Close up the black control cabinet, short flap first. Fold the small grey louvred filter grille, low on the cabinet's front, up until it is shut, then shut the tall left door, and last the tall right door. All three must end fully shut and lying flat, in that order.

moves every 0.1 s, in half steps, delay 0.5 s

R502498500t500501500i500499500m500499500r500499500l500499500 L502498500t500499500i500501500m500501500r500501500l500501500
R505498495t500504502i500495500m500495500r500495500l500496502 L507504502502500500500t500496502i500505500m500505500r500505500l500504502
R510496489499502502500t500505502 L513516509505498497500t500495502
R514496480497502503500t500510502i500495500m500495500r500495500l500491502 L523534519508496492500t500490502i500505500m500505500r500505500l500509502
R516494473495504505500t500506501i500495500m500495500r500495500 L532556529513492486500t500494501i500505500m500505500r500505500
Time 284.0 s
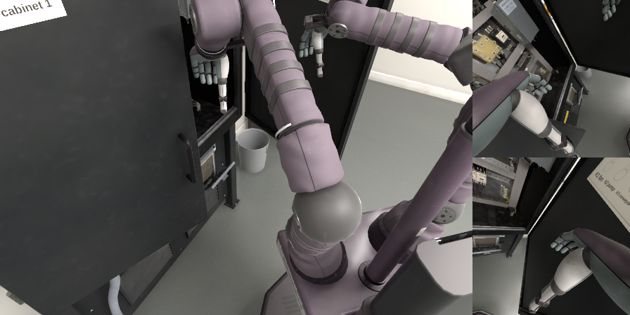C545 R557614465500600500477500597114t515476637i521609641m504609641r487610636l472611618e640587392 L488603407500600500523500403114t515524637i521391641m504391641r487390636l472389618e533594314

R518494465493504506500t500504500i500495500m500495500r500495500 L539578540516490482500t500496500i500505500m500505500r500505500
R520494456491506506500t500503500i500495500m500495500r500495500l500496500 L543598549521488478500t500497499i500505500m500505500r500505500l500504500
R526494446489508507500t500504500i500495500m500495500r500495500l500496500 L544610555524486473500t500496500i500505500m500505500r500505500l500504500
R530494439487508507500t500504500i500495500m500495500r500495500l500496500 L542618560526484471500t500495500i500505500m500505500r500505500l500504500
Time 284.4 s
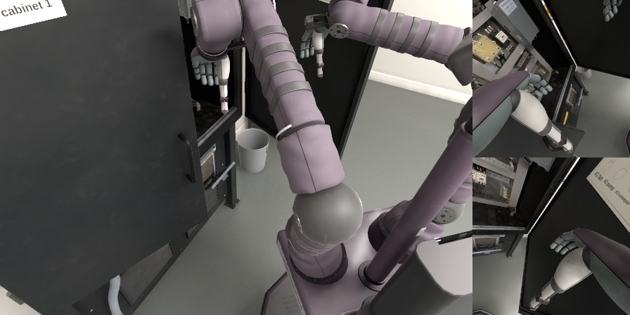C545 R557614464500600500478500597110t515480639i521605641m504605641r487605636l472607620e641587392 L489605408501600502523501403109t515520639i521395641m504395640r487395636l472393620e533595314

R535492432486508510500i500495500m500495500r500495500l500496500 L538620561525484469500t500494500i500505500m500505500r500505500l500504500
R539492431484510510500t500503500i500495500m500495500r500495500l500496500 L534622564525482467500i500505500m500505500r500505500l500504500
R540492428484510510500t500503500i500495500m500495500r500495500l500496500 L530624563525482467500t500496500i500505500m500505500r500505500l500504500
R542492428482510511500t500503500i500495500m500495500r500495500l500496500 L528626563523480468500t500495500i500505500m500505500r500505500l500504500
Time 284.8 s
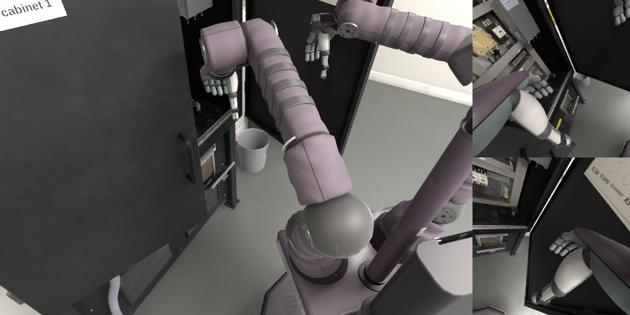C545 R560613458497600496480503598096t515488640i521598641m504599640r488599636l472598621e645587390 L495617415511599511529507405095t515512640i521402641m504401640r488401636l472402621e536596310

R544492429482510511500t500503500i500495500m500495500r500495500l500496500 L526628564520478466500t500495500i500505500m500505500r500505500l500504500
R549492432482512511500t500504500i500495500m500495500r500495500l500496500 L522628565520476466500t500495500i500505500m500505500r500505500l500504500
R552492434482512513500t500504500i500495500m500495500r500495500l500496500 L518628566517472467500t500496500i500505500m500505500r500505500l500504500
R554492435481514513500t500504500i500495500m500495500r500495500l500496500 L512630565514470466500t500496500i500505500m500505500r500505500l500504500
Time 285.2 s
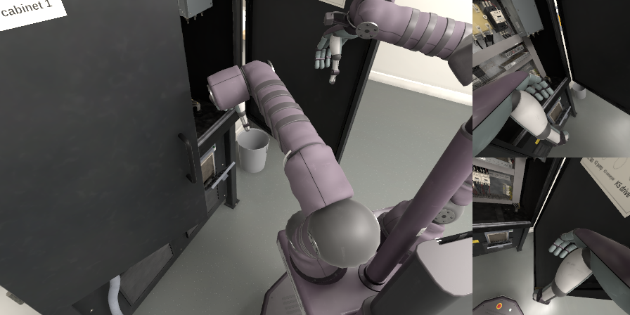C545 R564613448492599489484509598087t515491640i521592641m504593640r488593636l472593621e652587387 L501634425524594524538514408084t515506640i521408641m504407640r488407636l472407621e538598307

R557492441481514515500t500504500i500495500m500495500r500495500l500496500 L508630564508466467500i500505500m500505500r500505500l500504500
R559492446481514515500t500504500i500495500m500495500r500495500l500496500 L501628564503462468500t500497500i500505500m500505500r500505500l500504500
R561492454481514515500t500504500i500495500m500495500r500495500l500496500 L497626563497460472500t500497500i500505500m500505500r500505500l500504500
R563492464481516515500t500504500i500495500m500495500r500495500l500496500 L494622561496458474500i500505500m500505500r500505500l500504500
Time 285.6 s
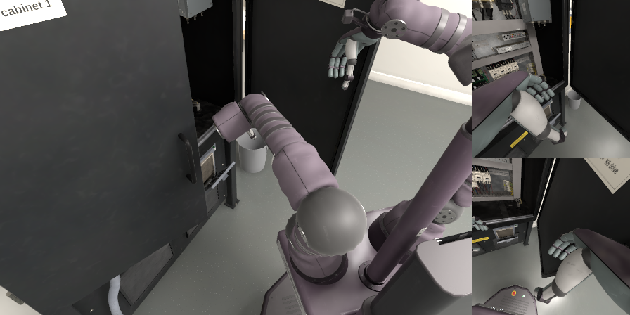C545 R571611436485597481489518598076t515495640i521586641m504587641r488587636l472588621e662588384 L506654436538584538551516415072t515501640i521414641m504414640r488413636l472412621e534596311

R564492476481516515500t500504500i500495500m500495500r500495500l500496500 L495622557494456477500t500503500i500505500m500505500r500505500l500504500
R567492486483516516500t500504500i500495500m500495500r500495500l500496500 L494618553493454481500i500505500m500505500r500505500l500504500
R565494496483516516500t500504500i500495500m500495500r500495500l500495500 L495616548492452485500i500505500m500505500r500505500l500505500
R565494505485518516500t500505500i500495500m500495500r500495500l500495500e550530486 L495616547493452487500i500505500m500505500r500505500l500505500
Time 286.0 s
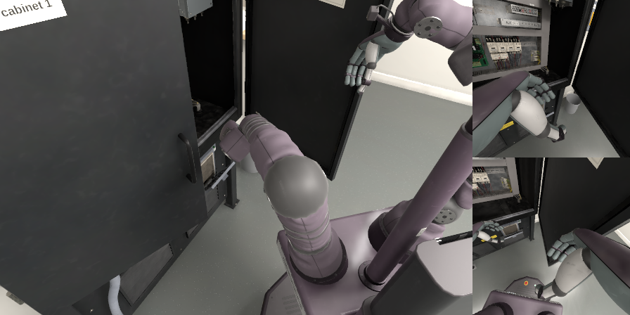C545 R580610425473592472496528596063t515501640i521579641m504579641r488580636l472582621e672591380 L508677449545573552570507428060t515496640i521421641m504421641r488420636l472418621e523593324

R561494514485518516500t500505500i500495500m500495500r500495500l500495500 L496616542496452491500i500505500m500505500r500505500l500505500
R559496523485520516500t500505500i500495500m500495500r500495500l500495500 L497616538496450493500i500505500m500505500r500505500l500505500
R555496532488518517500t500504500i500495500m500495500r500495500l500495500 L498614535497450495500i500505500m500505500r500505500l500505500e506558674
R551496539488520517500t499504500i500495500m500495500r500495500l500495500 L500614533498450499500i500505500m500505500r500505500l500505500
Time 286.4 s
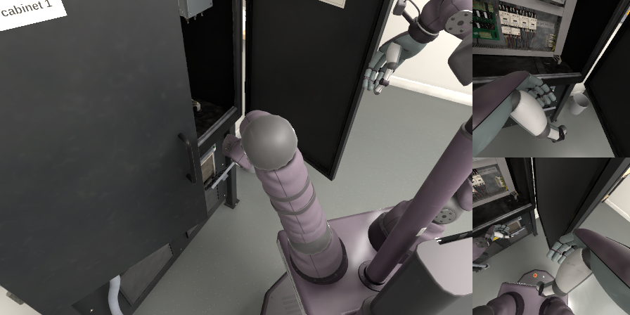C545 R590608421462586466502537593052t515506640i521572641m504573641r488573636l472577621e682596376 L507696458541569560585495447055t515498640i521428641m504427641r488427636l472423621e514591348

R545496549490520519500t499505500i500495500m500495500r500495500l500495500 L497616530500450500500i500505500m500505500r500505500l500505500
R539498556490520519500t500505500i500495500m500495500r500495500l500494500 L497618528503450503500i500505500m500505500r500505500l500506500
R533498566492518518500t500505500i500495500m500495500r500495500l500494500 L496618524505450505500i500505500m500505500r500505500l500506500
R526498572494518518500t500506500i500495500m500495500r500495500l500494500 L495620522508452506500i500505500m500505500r500505500l500506500
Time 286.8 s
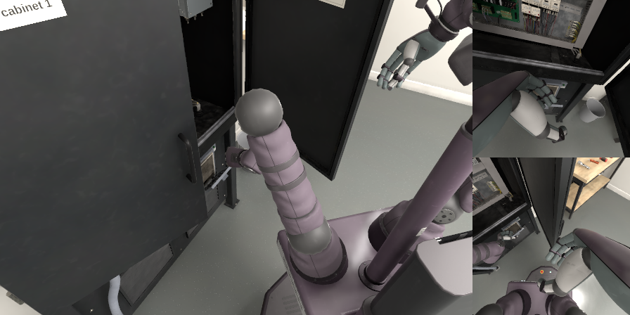C545 R599607423451579464507545589039t516512640i521566641m504566641r488567636l472570621e689600374 L505715466528569567595489472049t515498640i521434641m504434641r488433636l472430621e511595375

R519498576494518518500t500506500i500495500m500495500r500495500l500494500 L492620518511452510500i500505500m500505500r500505500l500506500
R511500578497518519500t500506500i500495500m500495500r500495500l500494500e491494513 L489620515515454511500i500505500m500505500r500505500l500506500
R505502579497518519500t500506500i500495500m500495500r500495500l500494500 L486620512518456514500i500505500m500505500r500505500l500506500
R501500578497516519500t500506500i500495500m500495500r500495500l500494500 L482618511522458515500i500505500m500505500r500505500l500506500
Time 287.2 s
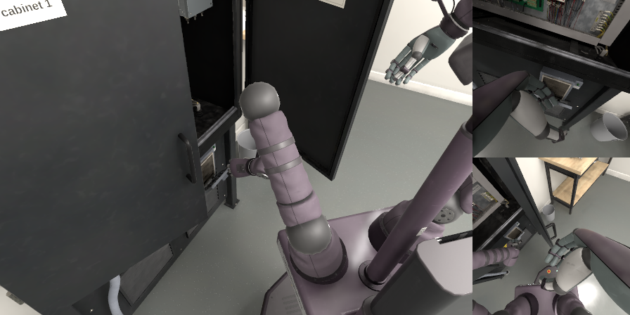C545 R605607432439571465512552585027t515517640i521559641m504560641r488560636l472563621e693603371 L503734472508569572599489500043t515498640i521441641m504440641r488440636l472437621e513607402

R496500575498516517500t500506500i500495500m500495500r500495500l500494500 L474614511527460516500i500505500m500505500r500505500l500506500
R491502572498514517500t500506500i500495500m500495500r500495500 L468610512529464518500i500505500m500505500r500505500
R488502567500514516500t500506500m500496500 L460602512531468519500t500494500i500502499m500501499
R488502561499514515500t500506500 L454592513533472519500t500480499i499508496m500503498
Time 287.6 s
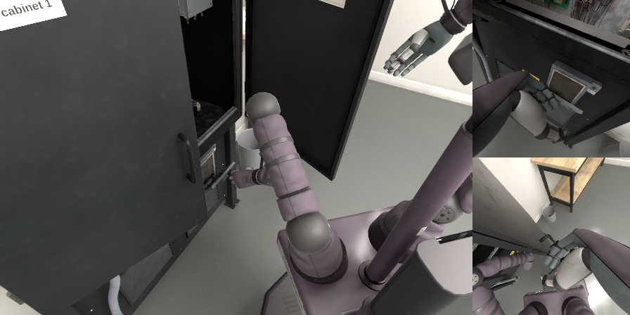C545 R608606445429563469514556582014t515525640i521553641m504553641r488554636l472556621e692602372 L501753475485564575597493525036t515498640i521447641m504447641r488446636l472444621e517629424

R488500552499512513500t500502499i500499499 L446572515533476519500t500495500i500501500m500501500
R489500546499510511500t501512496i499493497m500497498 L443548520531480517500t500497500
R491500539500508510500t502524490i498487493m500494496 L444520522526486514500t500495500
R492500535500508508500t503526490i498486493m500493496 L447496526519490510500t500495500
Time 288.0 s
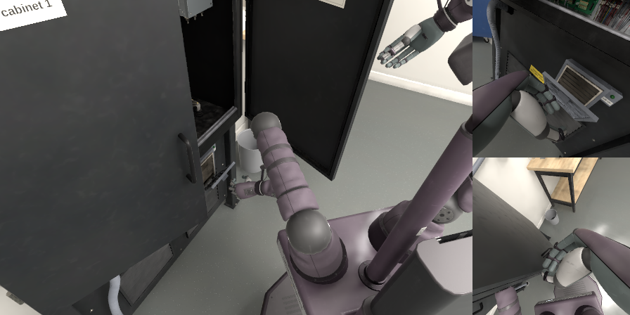C545 R606606458421555474515559580000t515532640i521547641m504547641r488547636l472549621e689600375 L495771478463550578589496545030t515498640i521453641m504453641r488453636l472451621e522655436

R495498528502508508500t502516494i499490495m500496498 L449476527514494507500t500491500
R495500520t502506498i500494498m500499500 L451466528509496504500t500491500
R497500513501504504500t501498500i500498500m500501501 L450460531507496502500t500491500
Ri500498499 L445456534t500492500
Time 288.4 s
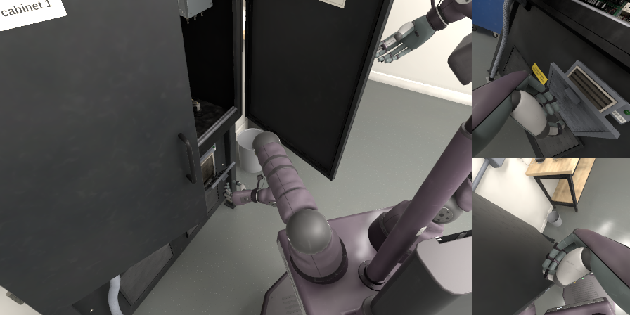C545 R604606467415549479516560578000t515537639i521546641m504545640r488546636l472549621e685597377 L486781481448531579583496556019t515488640i521455640m504454640r488453636l472451621e524677439

Ri500498499 L439458538502498500500t500493500
L439464538500500498500t500493500
Rm500500499 L446474532t500494500
L455480526t500494500
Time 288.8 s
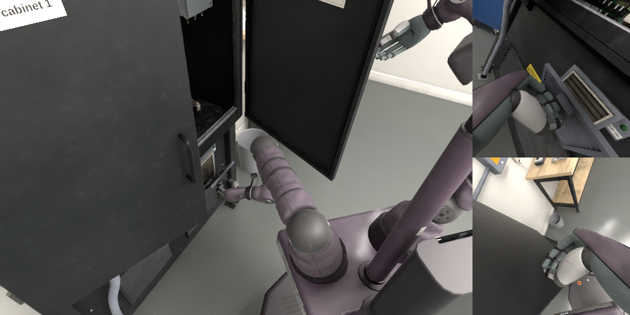C545 R603606472413546482516561578000t515539639i521547641m504544640r488546636l472549621e682596379 L478777486444523580581495559007t515477640i521455640m504454640r488453636l472451621e522681438

L465488519500500498500
L471492515t501484494i499508496m500505498
Rm500499500 L478496512t500492497i500504498m500503499
L487498507t500497499i500503499m500501500
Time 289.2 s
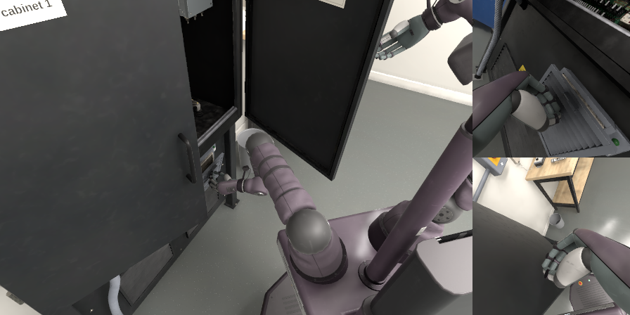C545 R603606473412545483516561578000t515536639i522546641m504545640r488546636l472549621e682596379 L468771492443522579580494559000t515468640i521455640m504454640r488453636l472451621e518677437

Rt500502499i499498499 Li500501500
Lt501497499i500500501
Li500499501
hold
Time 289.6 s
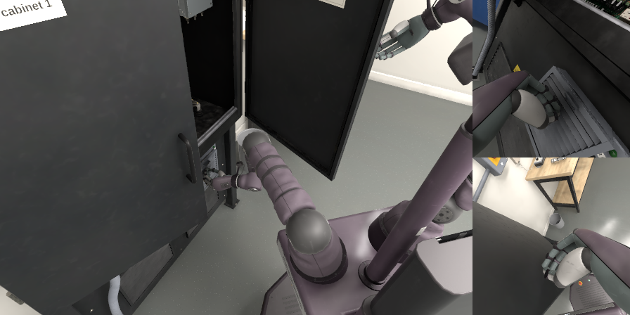C545 R603606473412545483516561578000t515536639i522546641m504545639r488546636l472549621e682596379 L462770495443523579580494559000t515463639i521455640m504456640r488453636l472451621e515675436

hold
Lt501496499i500498501
R497498497
Rt501503500
hold
R499498496 Lt501497499i501497502
Ri500497499
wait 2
L513496495500500498500t500497499
L533494482498500499500
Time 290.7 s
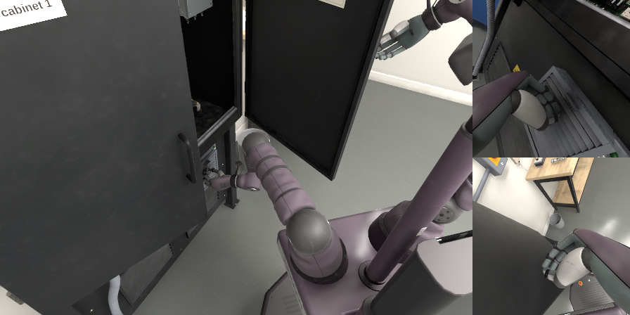C545 R603606473412545483516561578000t514536639i521546641m504544640r488546636l472549621e682596379 L462770495443523579580494559000t514466640i520457639m504456640r488453636l472451621e515675436

L554490462493498498500
L572486441491496496500t501492497i500503498m500501499
L574476418486494495500t502478491i498511494m500505497
L572464400484492496500t503474489i498513493m500506496
R500498498 L564456383483488496500t502484494i498508496m500504498
L553450374483486498500t501494498i499504498m500502499
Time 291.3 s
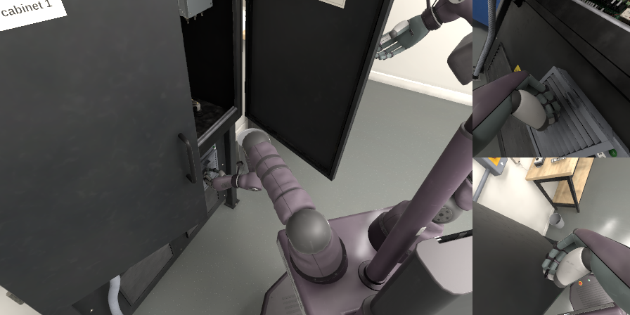C545 R603606473412545483516561578000t515537639i522546641m504544640r488546636l472549621e682596379 L463770495443524579580493559000t514466639i521454641m504456640r488453636l472451621e515674436

L544444370483484498500t500503500i499499500m500500501
L535442368485484499500t500504500
L529440367486482501500t500503500
L523440367486482503500
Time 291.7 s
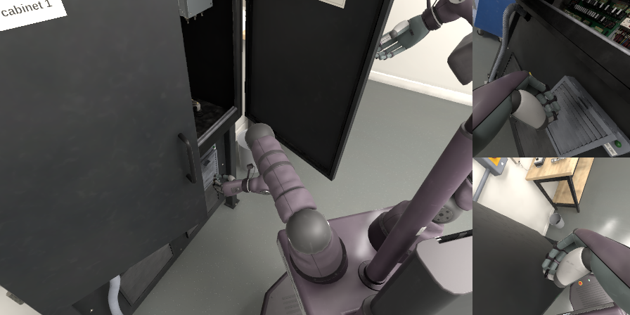C545 R603606472412545483516561578000t515537639i522546641m504544640r488546636l472549621e682596379 L476766481442531575578496562000t514459637i523455640m504456640r488453636l472451621e518666437

L519438368486480503500
L513438367487480505500t501494499i500503499m500502499
R499498496 L509438368487478505500t502480493i498510495m501505496
L502438368489478507500t503476491i498513494m501507496
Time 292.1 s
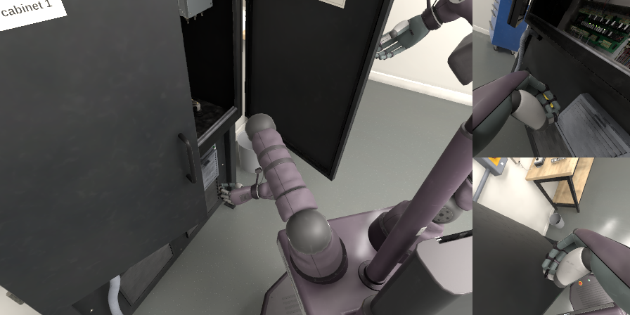C545 R603606473412545483516561578000t515537639i522546641m504544640r488546636l472549621e682596379 L482759462437538568573501568000t514463637i522453640m504455641r488453636l472451621e518655435

L496436367490476509500t501486495i498508496m500504498
L488436369490476509500t500496498i499504498m500502499
L477436372490476511500t500504501i499500500m500500499
L464436377493474512500t500505501i500499500m500499500e459472469
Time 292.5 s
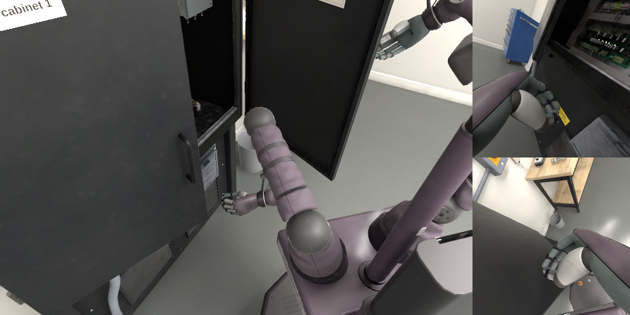C545 R603606473412545483516561578000t515537639i522546641m504544640r488546636l472549621e682596379 L486748438429542557565508575000t514463637i522454640m504456640r488453636l472451621e516647432

L448438383493474512500e451470461
L436438390495474514500e445464454
L422438400495476514500i500501500m500501500
L412438409497480513500t501488496i499508497m500504498
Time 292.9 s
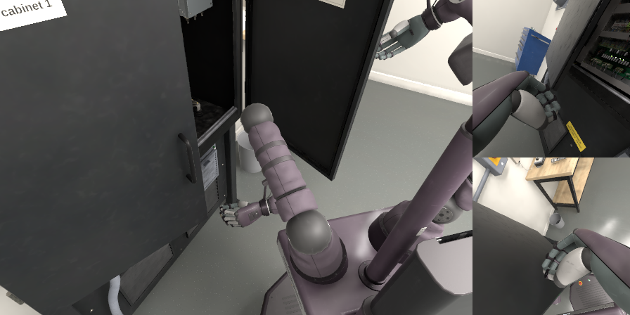C545 R603606472412545483516561578000t515537639i522546641m504544640r488546636l472549621e682596379 L485738416421542545555515582000t514460637i522454640m504455640r488453636l472451621e514641429

L405442424499486511500t502475489i497515493m501508496
L406450443502492508500t503471487i497516492m501509495
L416464475503500503500t502482492i497511494m501506496
L427476506504506501500t500493497i497504498m500505497
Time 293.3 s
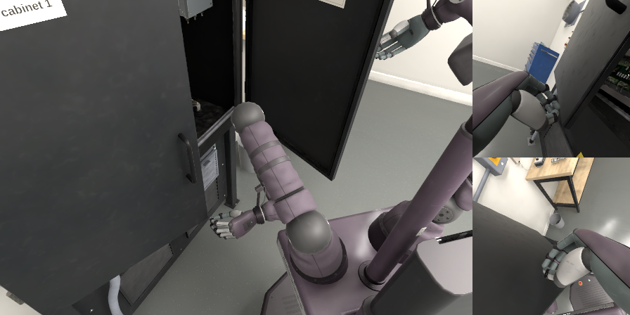C545 R603606472412545483516561578000t515537639i522546641m504544640r488546636l472549621e682596379 L477729399414539533544521587000t514464637i522453640m504455640r488453636l472451621e507636423

L441488527506508499500t498510504i499494503m500501500
L448494540505508497500t498518507i501492505m500498502
L446496550505508497500t498517506i501492504m500498501
L440498564508510498500t497517506i502492505
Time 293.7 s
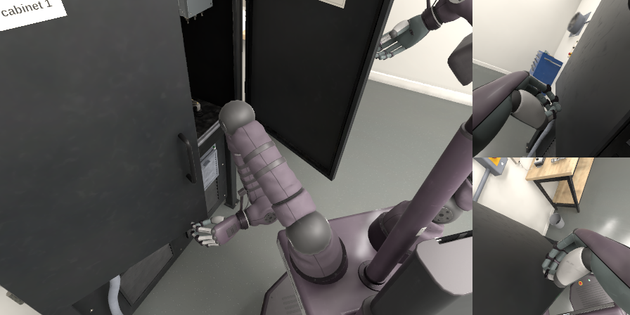C545 R603606472412545483516561578000t515537639i522546641m504544640r488546636l472549621e682596379 L460719385409534525534524591000t515450633i524462637m504456640r488453636l472451621e499627413

L432498568508510498500t497517505
L432498568507510496500i503492505m500498501
L431498562507508496500t497516504
L434498558505508497500t496516504
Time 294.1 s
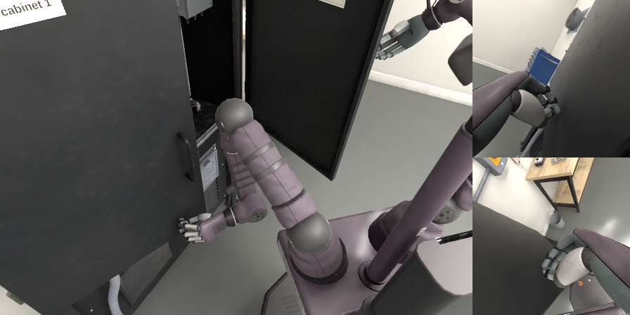C545 R603606472412545483516561578000t515537639i522546641m504544640r488546636l472549621e682596379 L451717389411534530538522590000t514448632i521461637m504457640r488454636l472451621e497621406

L438498548505508497500
L445498543505508497500i503492504
L451498535505506497500
L456498531503506497500i504492504
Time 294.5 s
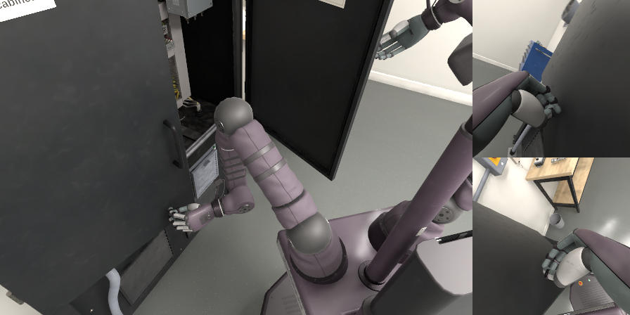C545 R603606472412545483516561578000t515537639i522546641m504544640r488546636l472549621e682596379 L440717401413534536543517589000t514449631i522461639m504458639r488454636l472451621e497618402

L461498526503504497500i503492504
L466496521
L471496517502502500500t495513504
L477498514i499500499
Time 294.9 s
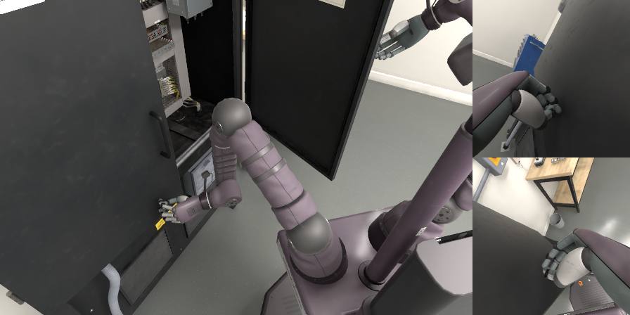C545 R603606472412545483516561578000t515537639i522546641m504544640r488546636l472549621e682596379 L430717409415534540547514587000t514450631i522461640m504459639r488454636l472451621e496617400

L479498515
hold
hold
L487502515
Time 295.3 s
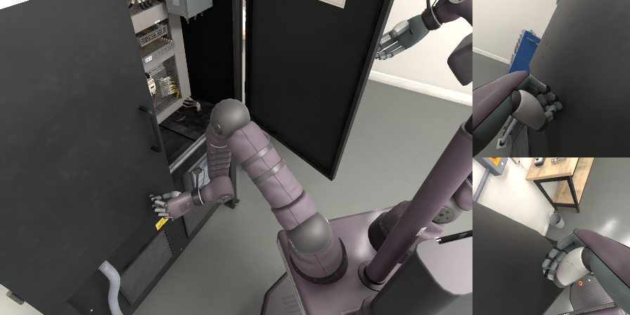C545 R603606472412545483516561578000t515537639i522546641m504544640r488546636l472549621e682596379 L424717413416535542549512587000t515456632i525454643m504458639r488454636l472451621e495617399

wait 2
R487500491500500502500 L499498504t495513504i502492504m499491503r499495502l500495502
R475500481499502506500e517508494 L511498493500500498500t495534507i504468508m498467506r498477505l499476507
R458500473500502508500e518510491 L518496487t494558505i503442506m497445505r498453503l498451502
R451500467500502508500e517508492 L519498479501500498500t500555498i504442503m501449499r499451499l499448494
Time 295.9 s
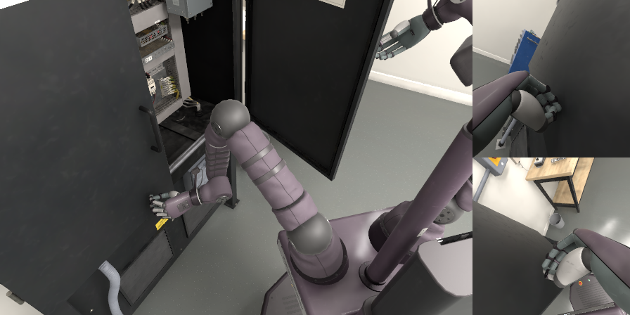C545 R603606472412545483516561578000t515537639i522546641m504544640r488546636l472549621e682596379 L423717413416534542548512587000t514458633i523457641m504458639r488454636l472451621e495617399

R444498464500502508500 L521498476501502496500t503535495i498451493r502467497l501466491
R443498461500502508500 L527502469i496482494m502484496r502484497l502486494
R437500454500500508500 L532500463501500496500t503503500i496493496r502491497l501496498
R422500443500498508500t501507498i498494497m501498499 L533502457501500496500i498502499l500498499
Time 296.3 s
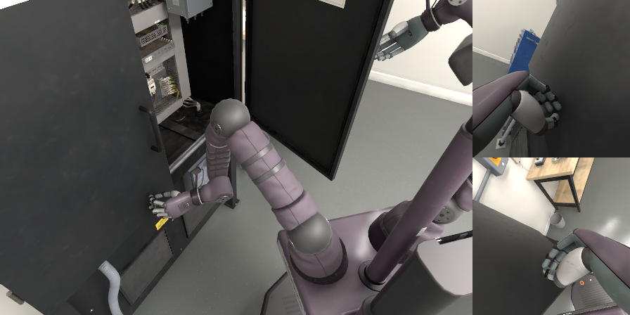C545 R601606471412544484516561578000t515537639i522546641m504544640r488546636l472549621e683596378 L424717413417535543549511586024t510481639i524446645m502436645r486438640l471434627e495617399

R406500435500500508500t503520492i498487493m501494497 L530504447501500494500
R394500431500500508500t502515494i498490495m500496498 L529508441501498494500t501500500i500502499
R389502435500500508500t501505498i499495498m500498499 L528508438501498494500t501500500i500501499
R383502436498500509500t501498500i499499499m500500501 L527510436501496494500
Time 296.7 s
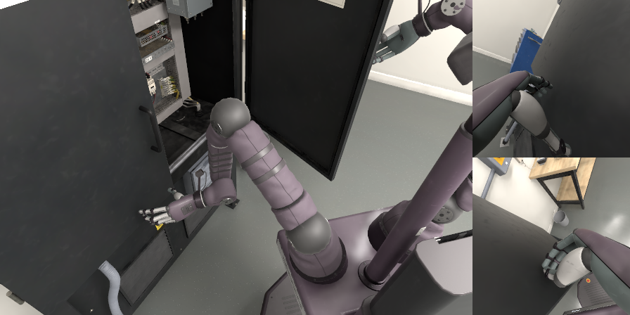C545 R592606466409539485514562577000t514538639i522547641m504545640r488546636l472549621e685597377 L428717410417536543550510586114t512526636i523387643m503393641r487395638l472390619e495615397

R378502441498500509500t501498500i500498499 L525510434499496494500i499500500
R377500446500500508500i500498499 L523512433499496494500t501499501i499500500
R377502452500500508500 L519512436499496494500e486504485
R376500456499500511500m500500499 L518512440499496494500e484504485
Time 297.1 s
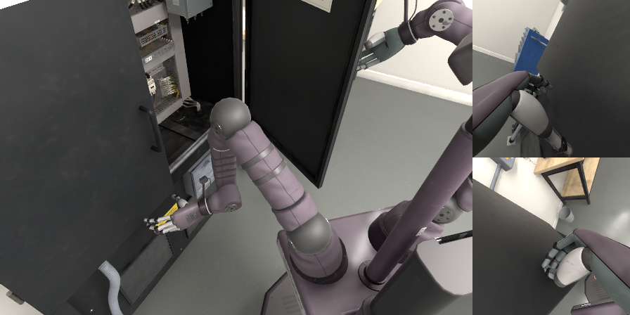C545 R577606456408535484511562577000t514541638i522546641m504544640r488546636l472549621e684597376 L433718401418539543549508587114t514526636i522390642m503391641r488390636l472389618e495614395

R374500463499500511500 L517512444499494494500i500500499
R373500468499498511500 L516512449497494497500
R370502474497496511500t501506498i499495498m500498499 L513512453497492497500
R372502480497496511500t502516495i498490496m500495498 L512514456498492499500
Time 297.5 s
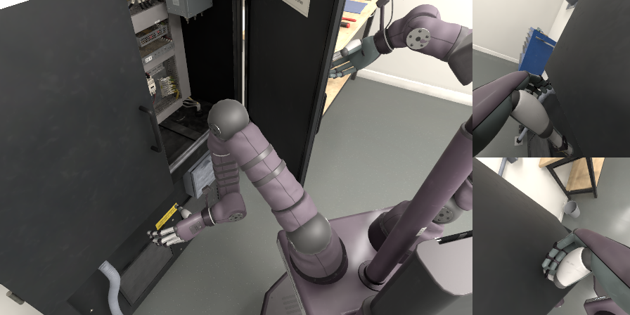C545 R557606447406531484508563577000t515537638i522547641m504545641r488546636l472549621e679594377 L437720391419542541548507587114t515526637i521390641m503391641r488390636l472389618e494613393

R371502486497496511500t503526489i497484492m501493496 L509512463498492499500
R370502491497496511500t504531485i497482490m501491495 L510512467498492499500
R370502497497496511500t505530485i496481489 L507510471498492499500
R370502501495496512500t505529486i497480489e388496532 L508510475498494500500
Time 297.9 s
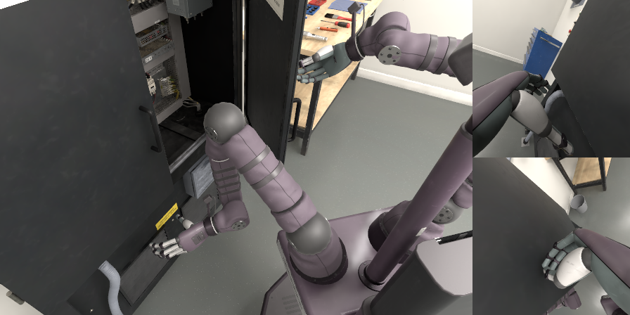C545 R537606442405526484505564577000t515537638i522547641m504545640r488546636l472549621e669590381 L439722382419544538546507589114t515525637i521390640m503391641r488390636l472389618e492614391

R370502509495496512500i499478488 L506508482498494500500
R371502513497498511500t504521490i499483491m500492496 L505506486
R375502518497498511500t503511495i500489495m500495498 L504502491
R378502522499500511500t501499499i498497498m500499499
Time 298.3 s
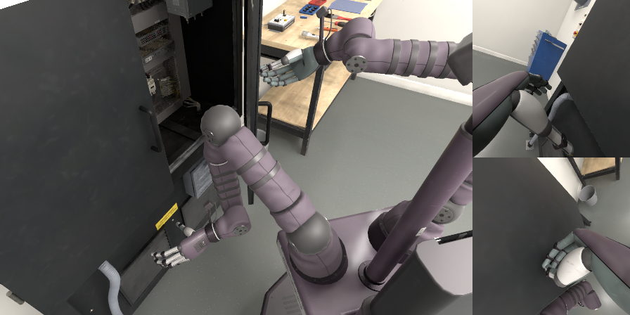C545 R515606440404521481499566575000t513543636i520547641m504545640r488546636l472549621e654587387 L440725376418546534542507591114t515525637i521390640m503391641r488390636l472389618e490617392

R387502526499502511500t499485505i499508504m500503501
R394500528499504511500t499486505i500506503
R402502528498504509500t499487504
R408500529500504508500t499487504i501505503
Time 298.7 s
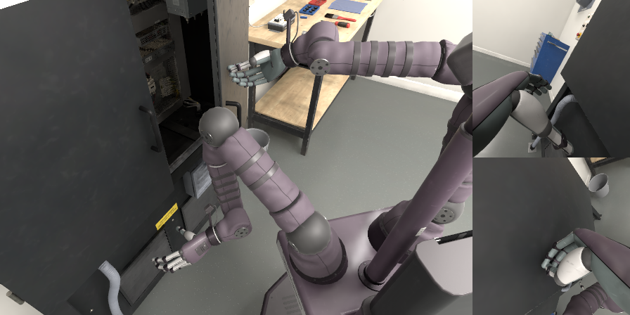C545 R494606441403514478493568573000t515549635i524541638m503544640r488546636l472549621e636587393 L441726373417546531539508592114t515525637i521390640m503391641r488390636l472389618e488619394

R418500528500504510500i502505503
R427498528500506510500t498486503
R436498526500506510500i502506503
R444498524502504508500m500503502
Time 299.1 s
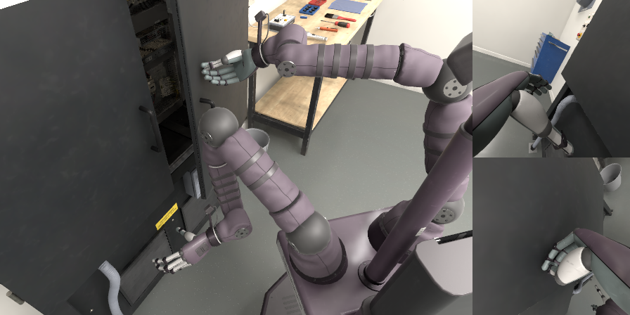C545 R475607446403509479490568573000t514551633i521541639m503543639r488546636l472549621e618591397 L441726372417546531539509592114t515525637i521390640m503391641r488390636l472389618e488619394

R452500522502504508500i502507504
R458500523501504506500t497487503i503507504
R465500519499504506500i503508504
R471500515t496487503i503508504
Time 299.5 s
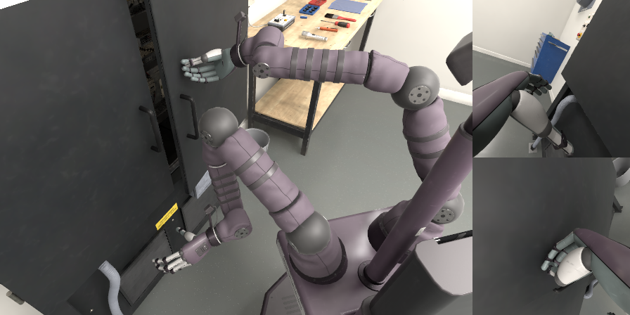C545 R462607450402505480489568573000t514550632i522541639m504543639r488546636l472549621e603597400 L441726372417546531539509592114t515525637i521390640m503391641r488390636l472389618e488619394

R477500514501502504500
R481498513t496488503
R485498508
R487496505
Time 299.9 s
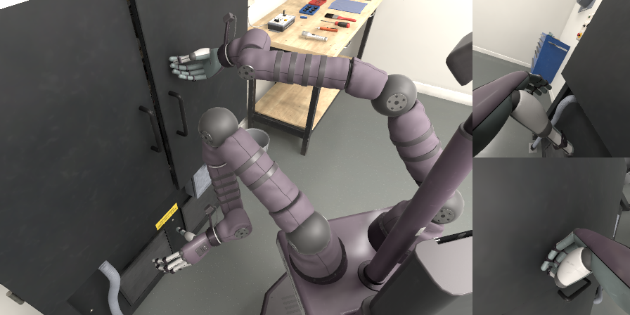C545 R452607455401501483488567574000t514549631i523540640m504542639r488546636l472549621e594603402 L441726372417546531539509592114t515525637i521390640m503391641r488390636l472389618e488619394

hold
hold
L500500500
hold
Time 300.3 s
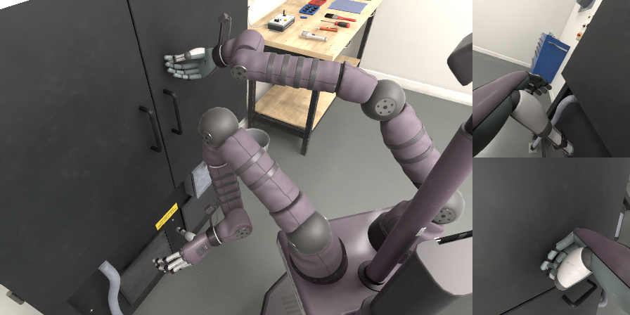C545 R449607457401500484488566574000t514545631i523540641m504541639r488546636l472549621e589607403 L441726372417546531539509592114t515525637i521390640m503391641r488390636l472389618e488619394

hold
R508494492500498500500t497489504i504515506m499511504r499505502l500505502
R527492483500496498500t496466508i506538510m497534508r498528505l499524507
R551494471497494495500t493440506i505564507m497554507r497553502l498549502
R571498464496492493500t499439500i506566502m500555499r499553498l499552494
R588500458494492491500t503464496i501562495m502534496r502533495l501534491
R599498451494490491500t505486497i499543489m502517495r503514496l502514494e607444492 L502498500
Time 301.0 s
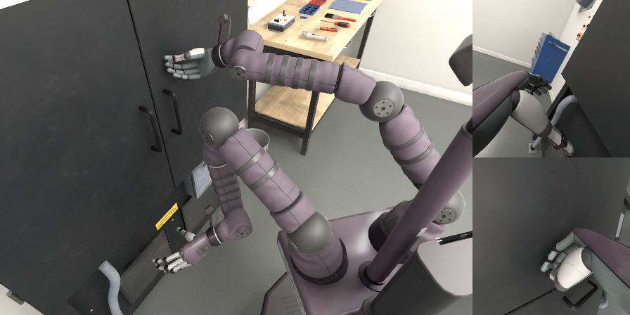C545 R449607458401499484488566574000t514544631i522538639m504541639r488546636l472549621e587608404 L441726372417546531539508592114t515525637i521390640m503391641r488390636l472389618e488619394

R611492440494490491500t503497500i494520491m501506498l501504498
R620488433496490493500i497501499l500502499
R614488437498490492500t501501501i499491502
R602490444499492494500t501501501
